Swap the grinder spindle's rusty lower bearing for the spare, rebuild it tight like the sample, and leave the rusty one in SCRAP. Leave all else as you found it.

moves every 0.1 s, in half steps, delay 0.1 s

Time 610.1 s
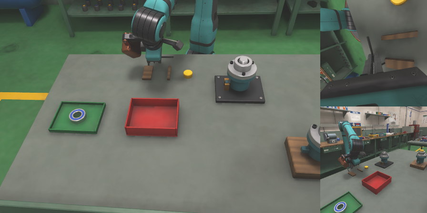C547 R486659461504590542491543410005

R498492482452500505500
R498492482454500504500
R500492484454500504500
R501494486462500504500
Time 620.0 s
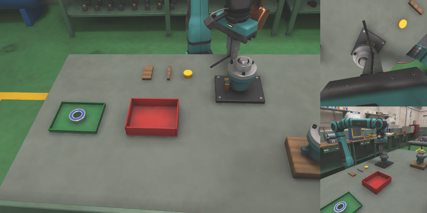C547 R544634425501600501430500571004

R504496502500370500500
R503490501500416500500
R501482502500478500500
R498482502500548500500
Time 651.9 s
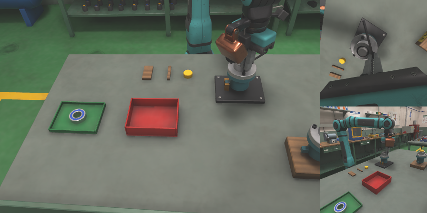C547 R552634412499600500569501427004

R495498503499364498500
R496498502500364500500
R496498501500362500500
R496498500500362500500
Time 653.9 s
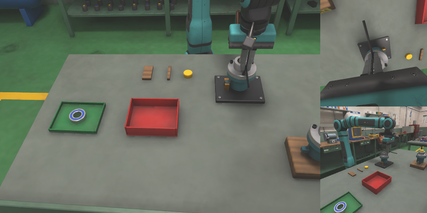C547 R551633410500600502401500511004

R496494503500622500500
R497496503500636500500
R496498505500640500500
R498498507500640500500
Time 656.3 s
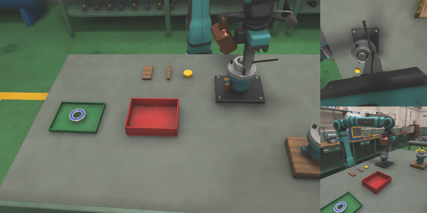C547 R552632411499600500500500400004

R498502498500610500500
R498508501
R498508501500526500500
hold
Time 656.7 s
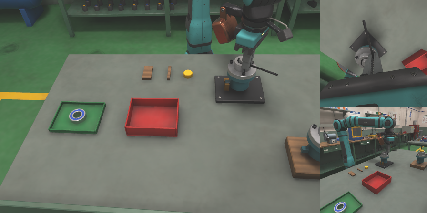C547 R552633411499600501439500421004

hold
hold
R501498504500454500500
R501498504500408500500
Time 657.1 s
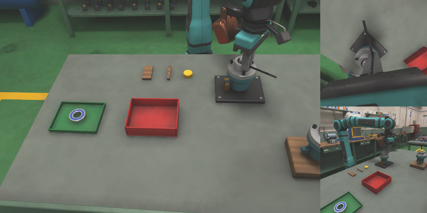C547 R552634411499600501437500423004

R502498506500374500500
R501498506500364500500
R500498506500360500500
R498498506500358500500
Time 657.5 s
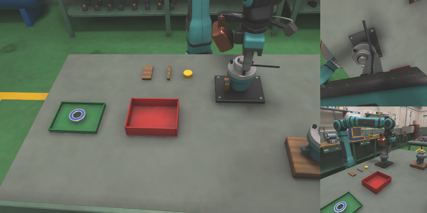C547 R552634411499600501492500400004

R497498506500358500500
R498498506500360500500
R497498505498360499500
R496498504499360499500
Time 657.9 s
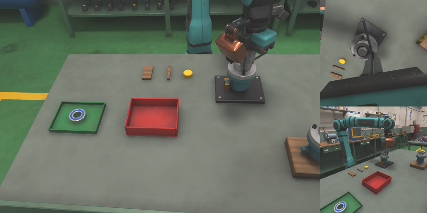C547 R552634412499600500568501427004

R495498503499360498500
R496498502500360500500
R496498501500360500500
R496498500500358500500
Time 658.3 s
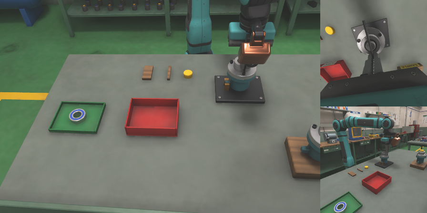C547 R551634412500600499600500500004

R496498499500358498500
R496498498501358498500
R498498499500360500500
R499498499500360500500
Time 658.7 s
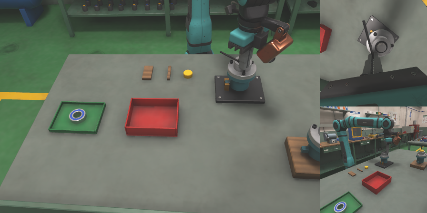C547 R551634412501600499568500574004

R499498498500360500500
R499498498500358500500
R502498498500358500500
R502498498500358500500
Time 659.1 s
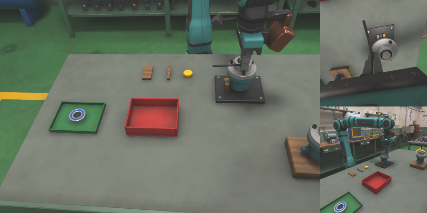C547 R550634411501600500492500600004

R502498499500360500500
R503498499500360500500
R503498500500358500500
R503496500500368500500
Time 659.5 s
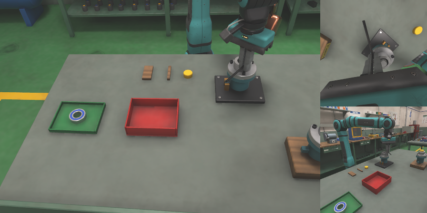C547 R551634411501600501421500562004

R503490501500412500500
R501482502500472500500
R498482502500542500500
R496488502500596500500
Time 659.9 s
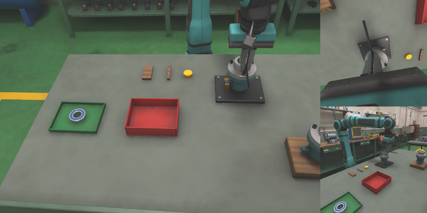C547 R551633410501600501400500510004

R496496503500626500500
R497498505500638500500
R497498506500640500500
R497498505500638500500
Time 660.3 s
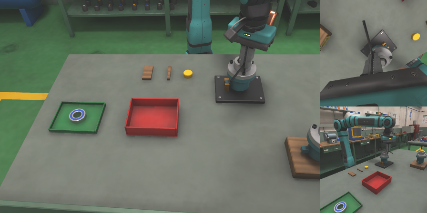C547 R551632410501600501425500566004

R498498506500638500500
R499500506500636500500
R501500506498636500500
R500498506498636500500
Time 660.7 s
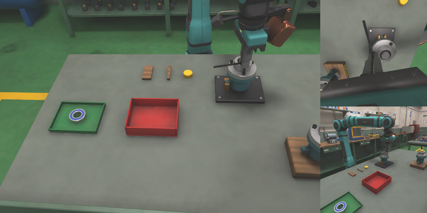C547 R550632411501600500497500600004

R501498506498638500500
R502498506500638500500
R503498505500638500500
R504498504500636500500
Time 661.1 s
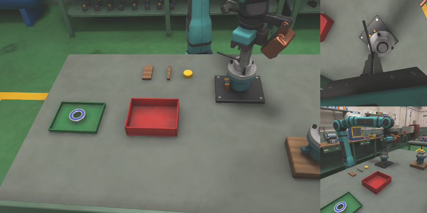C547 R551632412501600499570500572004

R502498504500636500500
R503498503500636500500
R504498503500638500500
R504498500500638500500
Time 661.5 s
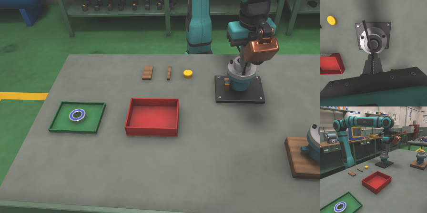C547 R551632412500600499600500490004

R504498499500638500500
R504498498500636500500
R503500501500636500500
R501500499501636501500
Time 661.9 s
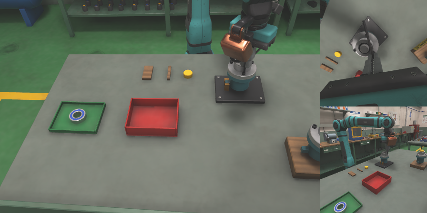C547 R552632412499600499569500428004

R501500498502638501500
R501498498500638500500
R500498498500640500500
R498498498500636500500
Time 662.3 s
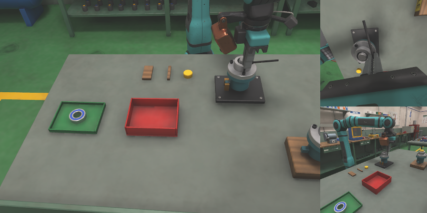C547 R552632411499600500486500401004

R498504499500600500500
R500508500500556500500
R499508503
hold
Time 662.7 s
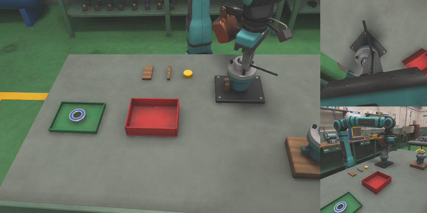C547 R552633411499600501438500421004

hold
hold
R500498503500454500500
R501498504500408500500
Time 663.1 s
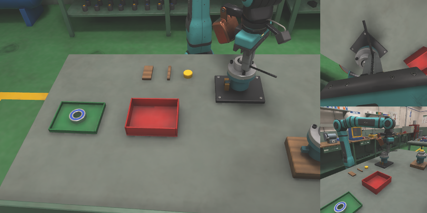C547 R552634411499600501436500423004

R501498504500374500500
R501498506500364500500
R500498506500362500500
R498498506498360500500
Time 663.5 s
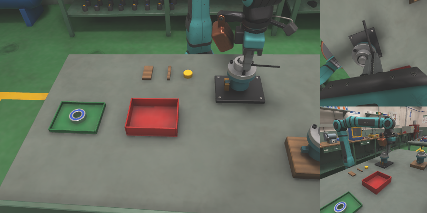C547 R552634411499600501492501400004

R497498506498358500500
R496498505500358500500
R497498505500360500500
R496498504500360500500
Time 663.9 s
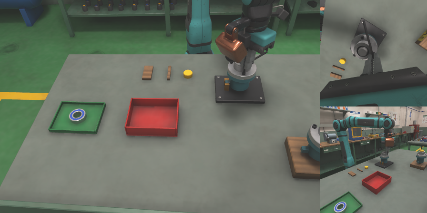C547 R552634412499600499568500426004

R495498503499360498500
R495498502499358498500
R496498501500358500500
R496498500500358500500
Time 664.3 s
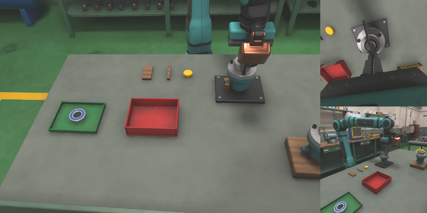C547 R551634412500600499599500510004

R496498499500360500500
R496498498500360500500
R498498499498360499500
R499498499500358500500
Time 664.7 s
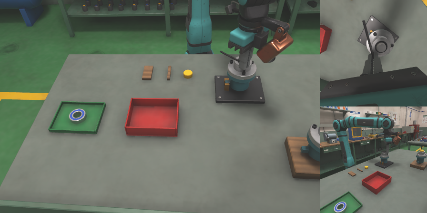C547 R551634412501600499568500573004

R499498498500358500500
R499498498500358500500
R500498498500358500500
R502498498500360500500
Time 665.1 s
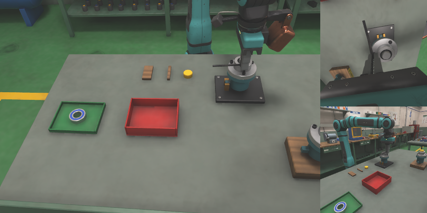C547 R550634411501600500482500598004

R502498499500360500500
R503498499502360501500
R503498500500358500500
R503496500500368500500
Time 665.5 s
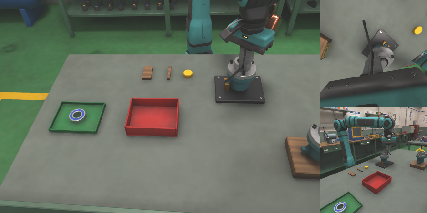C547 R551634411501600501421500562004

R503490501500412500500
R501482502500470500500
R498482502500542500500
R496488502500596500500
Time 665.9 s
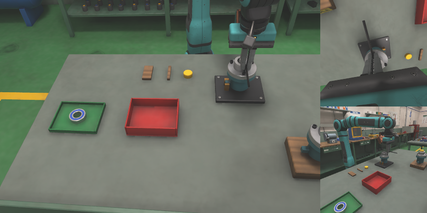C547 R551633410500600502400500510004

R497494505500628500500
R497498505500638500500
R497498506500640500500
R497500505500638500500
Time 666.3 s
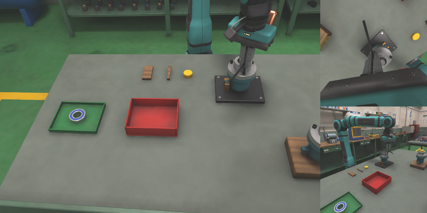C547 R551631411501600501425500567004

R496500505500638500500
R499500506500636500500
R501498506498636500500
R502498506498636500500
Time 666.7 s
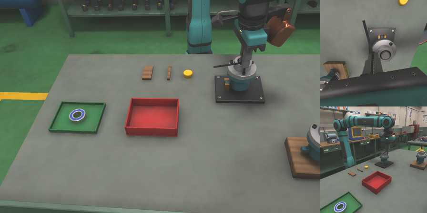C547 R550632411502600500507500600004

R501498506498636500500
R502498506500638500500
R503498505500638500500
R503498503500638500500
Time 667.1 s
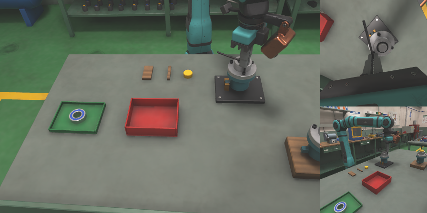C547 R551632412501600499576500565004

R502498504500636500500
R503498503500636500500
R504498503500636500500
R504498502500638500500
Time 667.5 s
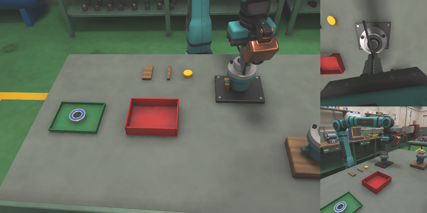C547 R551632412500600499600500500004

R504498499500638500500
R504498498500638500500
R503498498501636502500
R501500499501636501500
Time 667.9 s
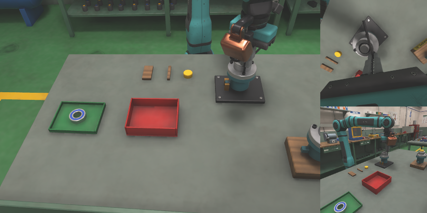C547 R552632412499600499569500428004

R501500498500636500500
R501500498500638500500
R500498498500640500500
R498498498500636500500
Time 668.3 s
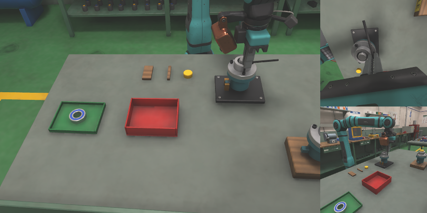C547 R552632411499600500486500401004

R498504499500600500500
R498508501500556500500
hold
R500504503
